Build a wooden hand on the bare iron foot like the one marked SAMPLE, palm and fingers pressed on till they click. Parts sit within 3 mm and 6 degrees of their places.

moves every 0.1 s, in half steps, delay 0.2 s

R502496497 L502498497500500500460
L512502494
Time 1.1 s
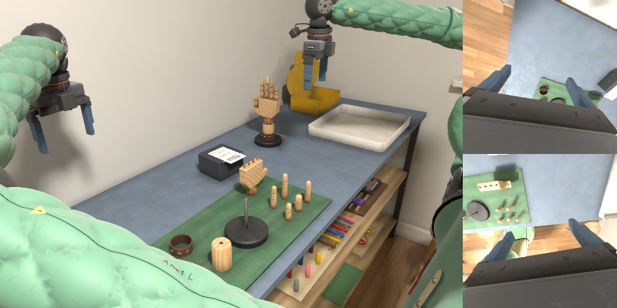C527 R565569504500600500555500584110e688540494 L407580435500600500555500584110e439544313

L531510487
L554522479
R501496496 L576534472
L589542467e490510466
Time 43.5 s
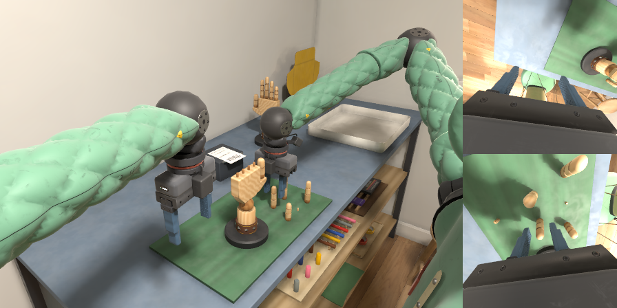C527 R531638462500600500578500437038e641545512 L482603380500600500555500584081e439543262

R501496498
R501498496500500500461
hold
hold
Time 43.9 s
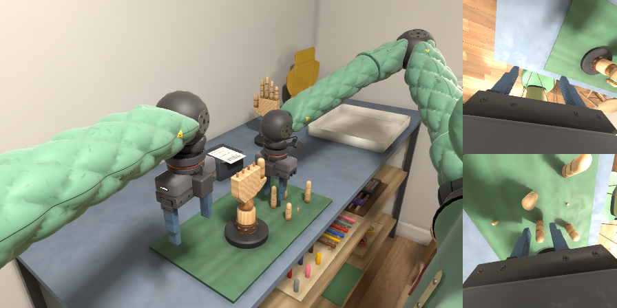C527 R531639462499600500578501437038e641546513 L482602380500600500555500584081e439543262

R501496498
hold
hold
hold
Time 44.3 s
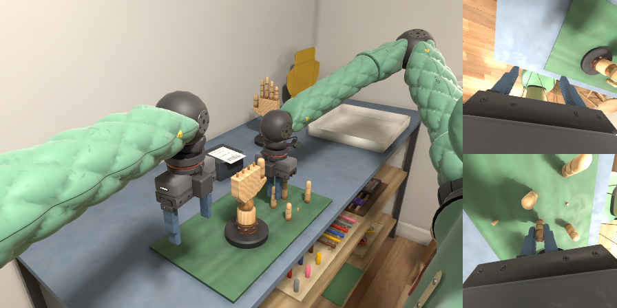C527 R531639462500600500578501437015e641546513 L482602380500600500555500584081e439543262

hold
R500478497
R497454498
R486428495e491474489
R475410490e482464485
R463402484501500498500e467454481
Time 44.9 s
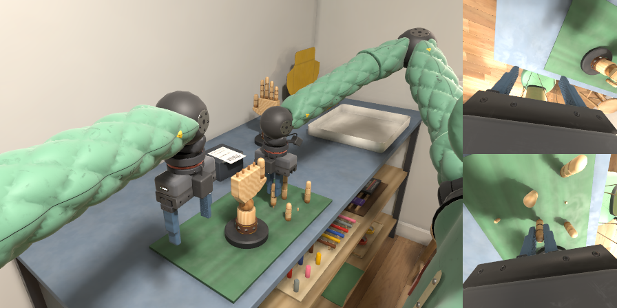C527 R531635462499600500578501437015e642544512 L482603380500600500555500584081e439543262

R456400479e457448477
R453404472e451446476
R456406465e452446474
R459406457e450446470
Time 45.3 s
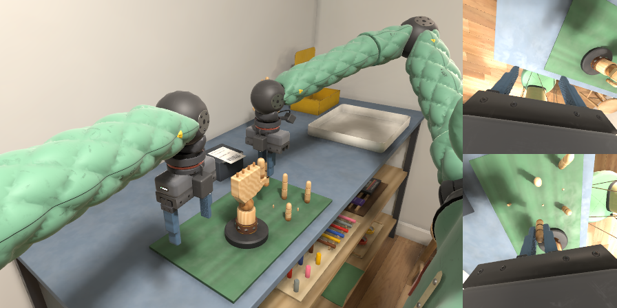C527 R524616459500600501578500437015e638535508 L482602380500600500555500584081e439543262

R466410451e454448468
R475414441e460450467
R486422436e466454469
R501446440
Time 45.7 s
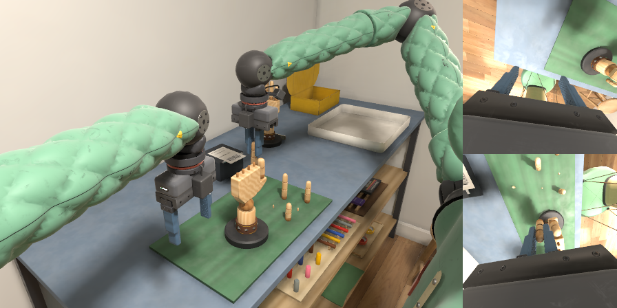C527 R515597451500600501578500437015e630524501 L482603380500600500555500584081e439543262

R511472454
R512494472
R508506489
R505508496
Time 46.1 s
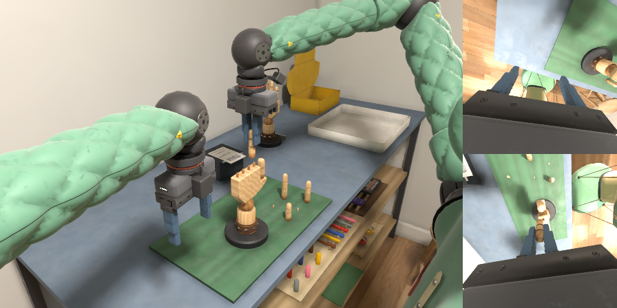C527 R514586440500600501578501437015e627516496 L482602380500600500555500584081e439543262

R503506500
hold
hold
R502498497
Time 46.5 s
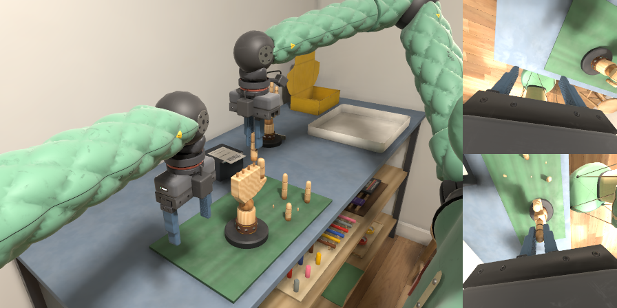C527 R515587438500600501578500437015e626516495 L482603380500600500555500584081e439543262

hold
R501498498
hold
hold
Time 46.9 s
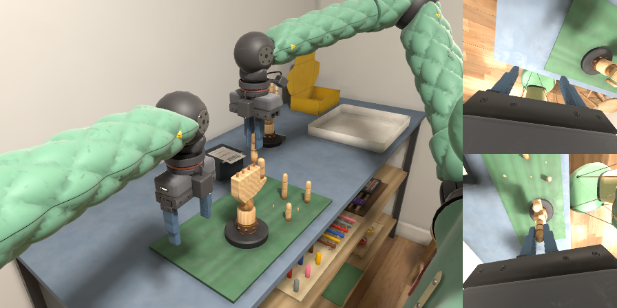C527 R515588438500600501578500437015e626516496 L482602380500600500555500584081e439543262

hold
R501500498
hold
R501504498
R501506498
R503508500
R503510500
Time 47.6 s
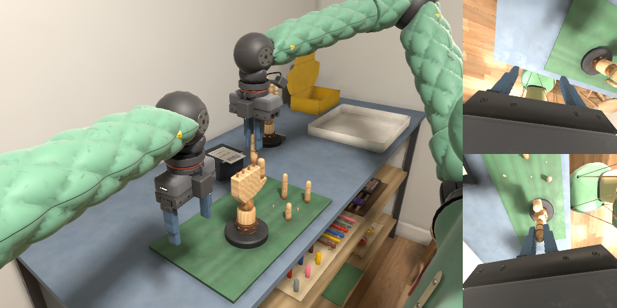C527 R515588438500600501578500437015e626516496 L482602380500600500555500584081e439543262

R501512498
R501514498
R501514498
R501518498
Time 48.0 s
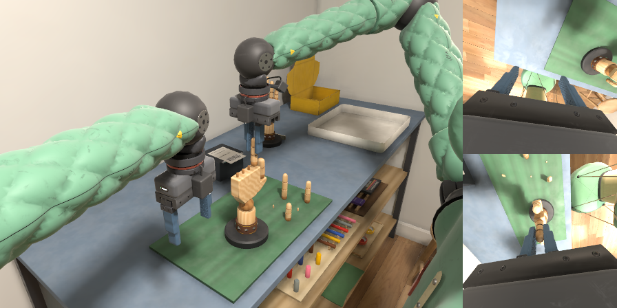C527 R515591438500600501578500437015e626516496 L482602380500600500555500584081e439543262

hold
R501514498
R501504498e490510508
R502494497e492508504
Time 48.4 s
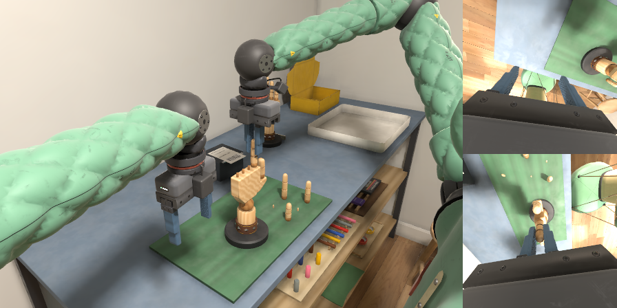C527 R515592439500600501578501437015e625516496 L482602380500600500555500584081e439543262

R502492497
hold
hold
hold
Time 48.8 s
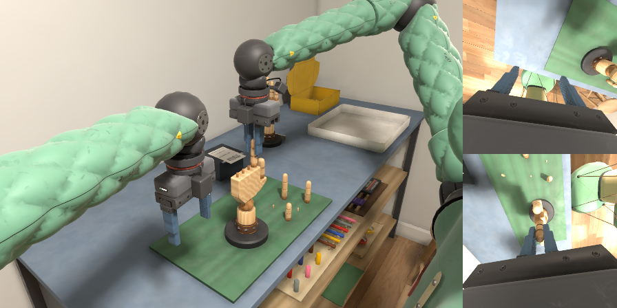C527 R515592439500600500578500437015e626517496 L482603380500600500555500584081e439544262

R501492498500500500517
hold
hold
hold
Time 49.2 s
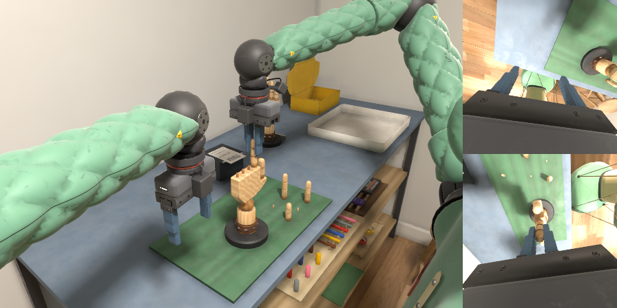C527 R515592439500600500578500437015e626517496 L482602380500600500555500584081e439543262

R502494497500500500506
R501478498
R501462498
R504458501
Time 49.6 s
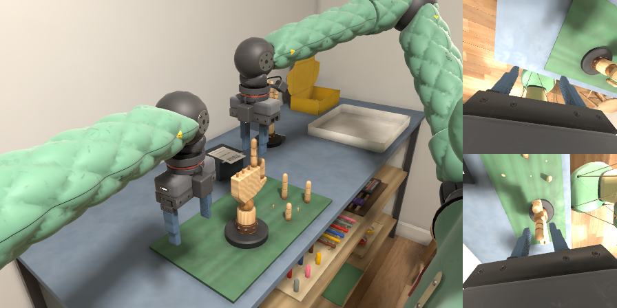C527 R515590438500600500578500437038e626517496 L482602380500600500555500584081e439543262

R508470506
R517500517
R527536528e514532525
R537562541e525550537
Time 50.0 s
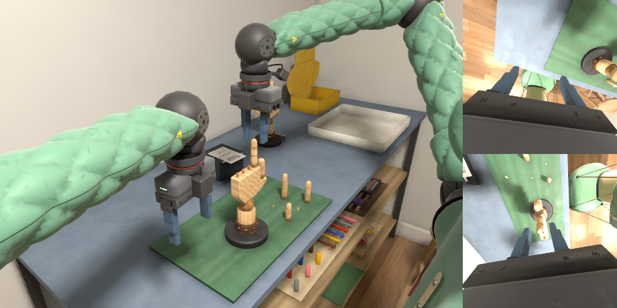C527 R516584439500600501578501437038e628515495 L482602380500600500555500584081e439543262

R546574549e536560540
R553576554e546564539
R555572558e552568537
R552566561e555570533
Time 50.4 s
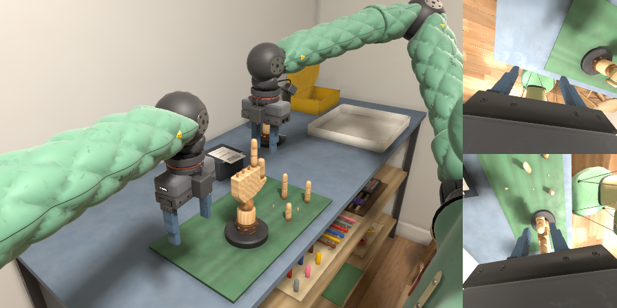C527 R524597448500600500578500437038e636524501 L482603380500600500555500584081e439543262

R553566564e559576531
R551560567500502500500e559576527
R546554567e556572522
R534544556e540558516
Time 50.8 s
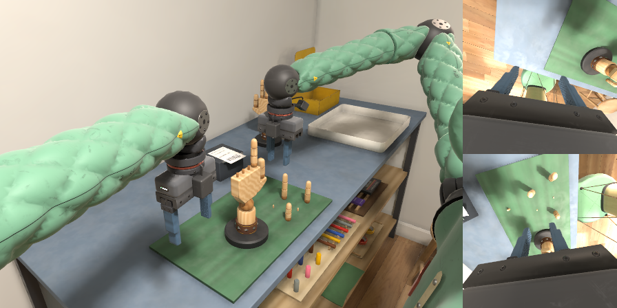C527 R535611462500600500578500437038e649539508 L482602380500600500555500584081e439543262

R522534542
R509520521
R503514507
R500508497
